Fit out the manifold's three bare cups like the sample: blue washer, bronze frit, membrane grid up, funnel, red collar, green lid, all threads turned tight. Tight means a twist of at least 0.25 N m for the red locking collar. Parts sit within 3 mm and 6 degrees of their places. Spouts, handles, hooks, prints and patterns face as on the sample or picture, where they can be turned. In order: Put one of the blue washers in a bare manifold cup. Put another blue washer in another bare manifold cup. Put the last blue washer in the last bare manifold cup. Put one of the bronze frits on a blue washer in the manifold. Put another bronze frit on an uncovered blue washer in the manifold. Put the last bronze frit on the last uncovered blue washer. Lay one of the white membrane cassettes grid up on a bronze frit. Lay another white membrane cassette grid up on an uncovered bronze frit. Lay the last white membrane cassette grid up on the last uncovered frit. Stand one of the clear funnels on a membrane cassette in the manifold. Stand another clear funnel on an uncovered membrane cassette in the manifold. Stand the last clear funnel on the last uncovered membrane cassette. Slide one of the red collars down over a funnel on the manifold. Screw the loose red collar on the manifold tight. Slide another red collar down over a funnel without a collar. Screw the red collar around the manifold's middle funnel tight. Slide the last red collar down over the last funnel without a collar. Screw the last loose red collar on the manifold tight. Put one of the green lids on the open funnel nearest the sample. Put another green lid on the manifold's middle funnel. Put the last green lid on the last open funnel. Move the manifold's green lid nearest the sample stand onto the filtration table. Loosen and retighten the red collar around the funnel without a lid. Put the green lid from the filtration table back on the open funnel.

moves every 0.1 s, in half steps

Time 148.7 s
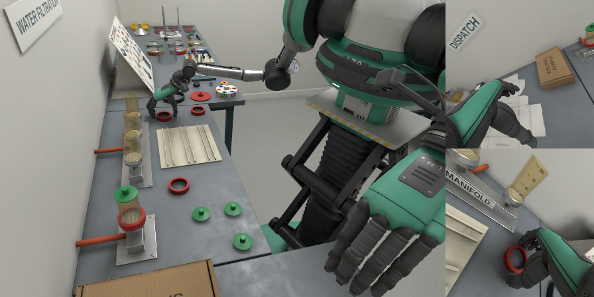C537 R448642498497600508401498489069t515505625i521589625m504588625r488589622l473588609e557597502 L551576306501600500582500558096t515512623i521394624m504394625r487393622l472396602e656532307

Rt500501500i500499500m500499500r500494500l500497500
Rt500505500i500498500m500499500r500495500l500498499
Rt500501500i500498500m500498500r500498500l499504499
Rt500503500i500496500m500495500r500496500l499503498
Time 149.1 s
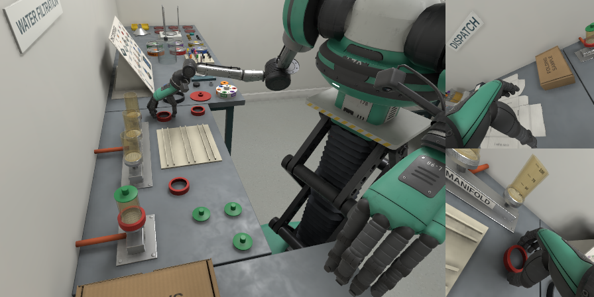C537 R448642498497600508401498489060t515509625i521585626m504584625r488583622l473584611e557597502 L551576306501600500582500558096t515512623i521394624m504394625r487393622l472396602e656532307

Rt500504500i500495500m500495500l499503498
Ri500495500m500496500l500502499
Rt500499500i500500499m500499500l499502498
R500500500t500504500i500499500m500499500r500497500l499497498
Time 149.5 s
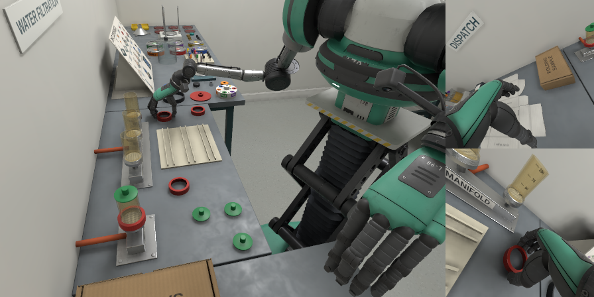C537 R448642498497600508401498489057t515510625i521582625m504581626r488580622l473584610e557597502 L551576306501600500582500558096t515512623i521394624m504394625r487393622l472396602e656532307

Rt500509499i500497500m500498499l499495498
Ri500496500
Rt500509499i500494499m500496499r500497500l500498500
Ri500494500l500498500
hold
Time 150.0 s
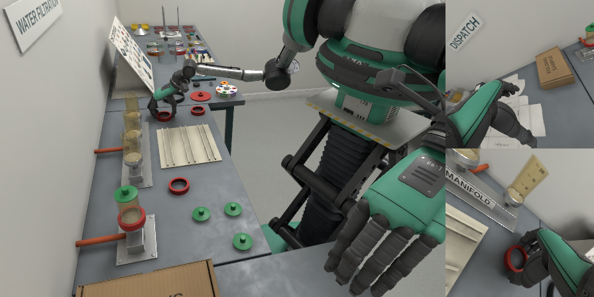C537 R448642498497600508401498489055t515512624i521582625m504581625r488576622l472578609e557597502 L551576306501600500582500558096t515512623i521394624m504394625r487393622l472396602e656532307

Rm500496500
hold
R500498500
R500490500
R500476500500496500500
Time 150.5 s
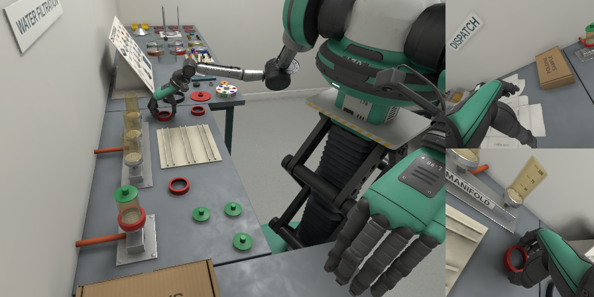C537 R448641498497600508401498489054t515512624i521581626m504581625r488575622l472577609e557597502 L551576306501600500582500558096t515512623i521394624m504394625r487393622l472396602e656532307

R500456500500480500500
R500436500500460500500
R498418498500444500500
R494406494500434500500
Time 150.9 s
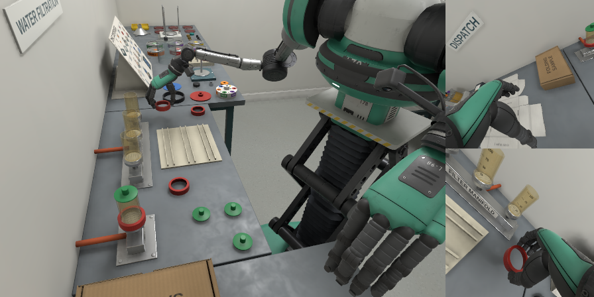C537 R447628498494600507408498460054t515512624i521581626m504581625r488575622l472577609e554591510 L551575306501600500582500558096t515512623i521394624m504394625r487393622l472396602e656532307

R487402489500428500500
R479404483500426500500
R468410476500426500500
R460418467500428500500
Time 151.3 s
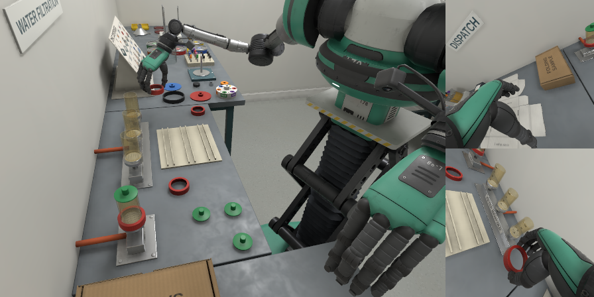C537 R442609494491600504440498420054t515512624i521581626m504581625r488575622l472577609e542580518 L551575306501600500582500558096t515512623i521394624m504394625r487393622l472396602e656532307

R453432453500428498500
R448448443500430498500e390430479
R452464441500436500500
R460476442498444502500
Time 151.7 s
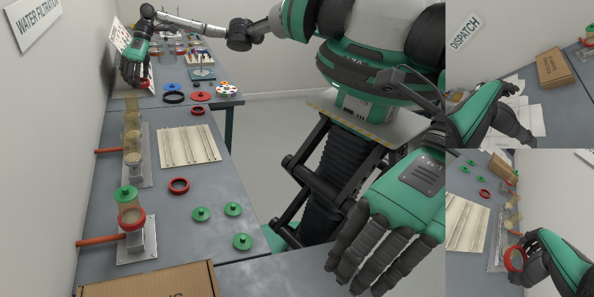C537 R433600482491600500483499401054t515512624i521581626m504581625r488575622l472577609e520566514 L551575306501600500582500558096t515512623i521394624m504394625r487393622l472396602e656531307

R473490454498456500500
R482500465500466500500
R491506479500478500500t501509499i499495499
hold
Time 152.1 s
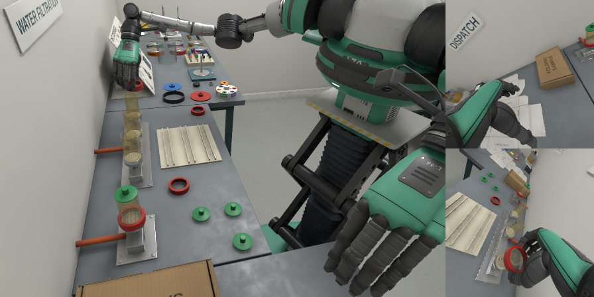C537 R429600475492600498505498400054t515512624i521581625m504581625r488575622l472577609e510562506 L551576306501600500582500558096t515512623i521394624m504394625r487393622l472396602e656531307

R500500498
hold
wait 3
R500498498
hold
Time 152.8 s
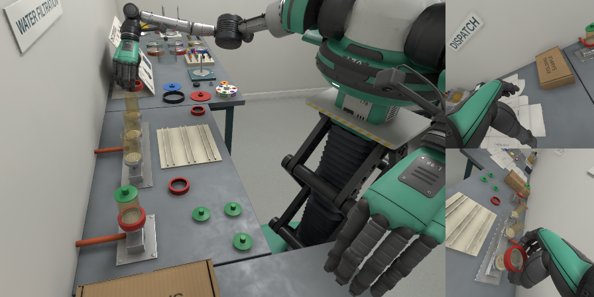C537 R429600475492600498504498400054t515512624i521581625m504581625r488575622l472577609e510562506 L551576306501600500582500558096t515512623i521394624m504394625r487393622l472396602e656531307

hold
hold
R495508492489500515500
R493516484480500525500
R495526488476498530500
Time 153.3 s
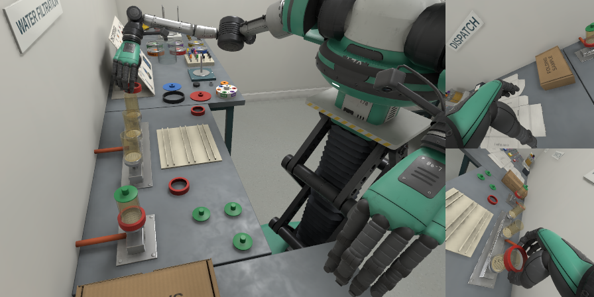C537 R428601473483598491505492400054t515512624i521581625m504581625r488575622l472577609e513565507 L551576306501600500582500558096t515512623i521394624m504394625r487393622l472396602e656531307

R496528494476498526500
R498524496485500515500
R496514496
R494508496
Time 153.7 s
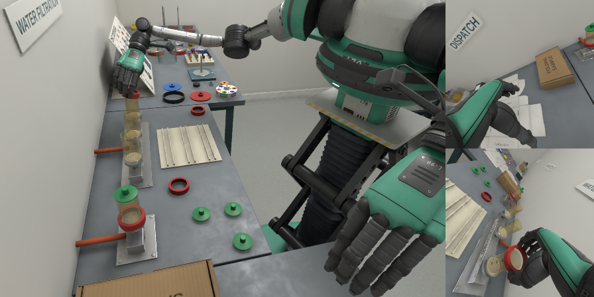C537 R427606472472594480507481402054t515512624i521581625m504581625r488575622l472577609e517571508 L551575306501600500582500558096t515512623i521394624m504394625r487393622l472396602e656531307

R496506494504500496500
R496506494509500489500
R496502494517500483500
R496504496521500481500t499509500
